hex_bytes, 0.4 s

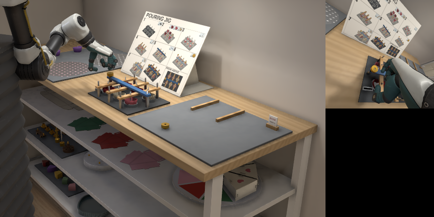R -231 556 1730, 0 100 0, 94 0 35, 25, tips 16 19 106, 17 75 108, 6 43 74, -10 40 66, -21 39 59. Base. Camera 1447, 1 38 92, 100 -1 0

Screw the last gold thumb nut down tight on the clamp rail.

804802803800800800BD380080080080080080080080080080080080080080080070C6FD822
